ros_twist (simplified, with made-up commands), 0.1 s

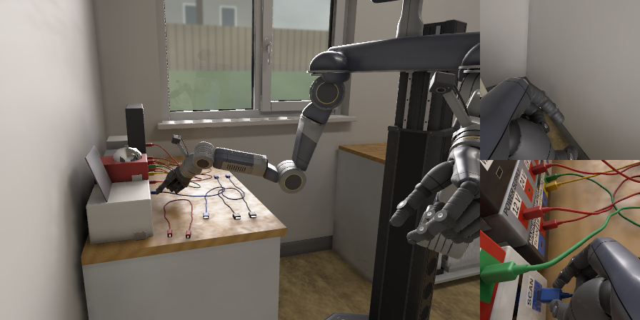R 477 -610 802, 71 -34 -61, -58 -79 -23, 3, tips 9 34 123, 16 59 125, 7 45 62, -10 43 56, -22 42 51. L 525 266 996, 56 -47 -68, -65 -76 -1, 18, tips 15 -24 124, 15 -71 125, 6 -43 74, -10 -40 66, -21 -39 60. Base. Camera 934 437 1175, -60 -76 -23, -79 62 0

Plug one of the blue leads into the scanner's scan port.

right_twist: {linear: {x: 0.028, y: 0.002, z: 0.006}, angular: {x: -0.07, y: -0.55, z: -0.23}}
right_gripper: {position: 0.000}
right_thumb: {thumb_x: 0.000, thumb_y: 0.000, thumb_z: 0.000}
right_index: {index_x: 0.000, index_y: 0.000, index_z: 0.000}
right_middle: {middle_x: 0.000, middle_y: 0.000, middle_z: 0.000}
right_ring: {ring_x: 0.000, ring_y: 0.000, ring_z: 0.000}
right_little: {little_x: 0.000, little_y: 0.000, little_z: 0.000}
left_twist: {linear: {x: 0.000, y: 0.000, z: 0.000}, angular: {x: 0.00, y: 0.00, z: 0.00}}
left_gripper: {position: 0.019}
left_thumb: {thumb_x: 0.000, thumb_y: 0.000, thumb_z: 0.000}
left_index: {index_x: 0.000, index_y: 0.000, index_z: 0.000}
left_middle: {middle_x: 0.000, middle_y: 0.000, middle_z: 0.000}
left_ring: {ring_x: 0.000, ring_y: 0.000, ring_z: 0.000}
left_little: {little_x: 0.000, little_y: 0.000, little_z: 0.000}
cmd_vel: {linear: {x: 0.000, y: 0.000}, angular: {z: 0.00}}
